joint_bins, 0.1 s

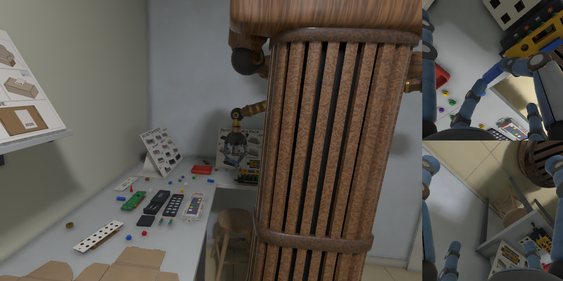R joints 82 88 -106 140 76 -81 -30, 428 -350 287, 0 0 -100, 0 100 0, 195, tips 0 -110 179, 109 0 179, 0 109 179, -109 0 179. L joints -56 81 122 121 -63 -69 20, 503 247 123, 0 0 -100, 7 -100 0, 35, tips 0 27 178, 123 0 175, 0 -28 178, -116 0 176. Torso joints 492. Base. Camera -856 294 553, 97 7 -23, 9 -100 4

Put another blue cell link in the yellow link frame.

129 128 128 128 128 128 128 255 128 128 128 128 128 128 128 128 128 128 128 128 117 131 131 131 129 131 132 27 128 128 128 128 128 128 128 128 128 128 128 128 128 128 128 128
